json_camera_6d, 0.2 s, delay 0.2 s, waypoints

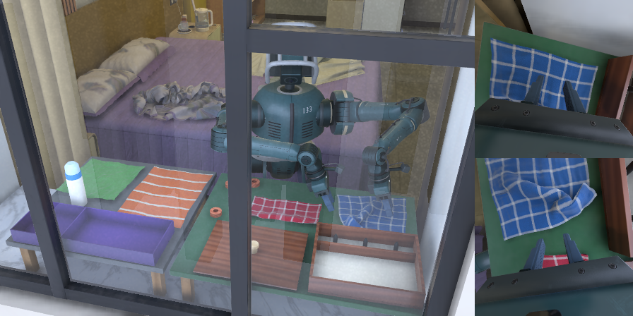R 321 157 1695, 43 81 40, -15 51 -85, 37. L 515 171 1667, 36 85 38, -26 48 -84, 40. Base. Camera 1053, -1 -86 -51
{"right": {"position": [0.321, 0.157, 1.695], "rotation": [0.890, -0.305, -0.340, -0.151, 0.506, -0.849], "gripper": 0.037}, "left": {"position": [0.515, 0.171, 1.667], "rotation": [0.899, -0.200, -0.390, -0.257, 0.482, -0.838], "gripper": 0.040}, "base": [0.000, 0.000, 0.000]}

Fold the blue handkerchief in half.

{"right": {"position": [0.363, 0.160, 1.696], "rotation": [0.890, -0.319, -0.326, -0.134, 0.501, -0.855], "gripper": 0.040}, "left": {"position": [0.552, 0.171, 1.670], "rotation": [0.905, -0.190, -0.381, -0.251, 0.484, -0.838], "gripper": 0.040}, "base": [0.000, 0.000, 0.000]}
